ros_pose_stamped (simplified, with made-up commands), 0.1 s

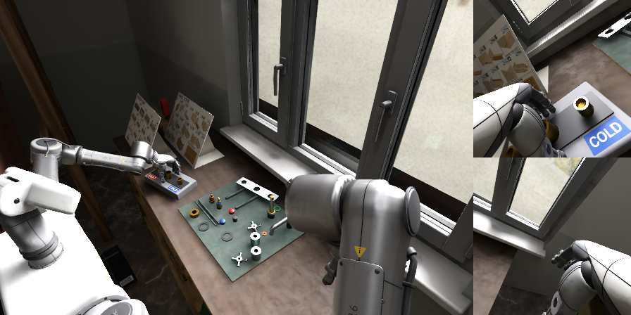R 455 -480 1224, 0 1 -100, 88 -48 0, 104, tips 9 -10 133, 25 112 135, 7 113 135, -11 113 131. L 594 472 836, 0 1 -100, -99 -13 0, 69, tips 12 -8 134, 25 -93 136, 7 -94 136, -11 -94 131. Base. Camera 101 -566 1690, 55 61 -57, 71 -70 -5
right_pose: {position: {x: 0.4545, y: -0.4804, z: 1.2240}, orientation: {x: -0.859, y: -0.512, z: -0.002, w: 0.002}}
right_gripper: {position: 0.1037}
right_thumb: {thumb_x: 0.0088, thumb_y: -0.0100, thumb_z: 0.1331}
right_index: {index_x: 0.0249, index_y: 0.1122, index_z: 0.1349}
right_middle: {middle_x: 0.0065, middle_y: 0.1127, middle_z: 0.1353}
right_ring: {ring_x: -0.0114, ring_y: 0.1131, ring_z: 0.1313}
left_pose: {position: {x: 0.5945, y: 0.4716, z: 0.8361}, orientation: {x: -0.752, y: 0.659, z: 0.001, w: 0.003}}
left_gripper: {position: 0.0695}
left_thumb: {thumb_x: 0.0116, thumb_y: -0.0080, thumb_z: 0.1338}
left_index: {index_x: 0.0253, index_y: -0.0933, index_z: 0.1356}
left_middle: {middle_x: 0.0069, middle_y: -0.0940, middle_z: 0.1355}
left_ring: {ring_x: -0.0112, ring_y: -0.0938, ring_z: 0.1313}
base: {forward: 0.0000, left: 0.0000, turn_left: 0.000}

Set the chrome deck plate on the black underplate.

right_pose: {position: {x: 0.4545, y: -0.4802, z: 1.2241}, orientation: {x: -0.859, y: -0.512, z: -0.003, w: 0.003}}
left_pose: {position: {x: 0.5945, y: 0.4715, z: 0.8396}, orientation: {x: -0.752, y: 0.659, z: 0.001, w: 0.003}}
left_gripper: {position: 0.0696}
left_thumb: {thumb_x: 0.0118, thumb_y: -0.0081, thumb_z: 0.1338}
left_index: {index_x: 0.0253, index_y: -0.0936, index_z: 0.1356}
left_middle: {middle_x: 0.0068, middle_y: -0.0946, middle_z: 0.1356}
left_ring: {ring_x: -0.0111, ring_y: -0.0940, ring_z: 0.1313}
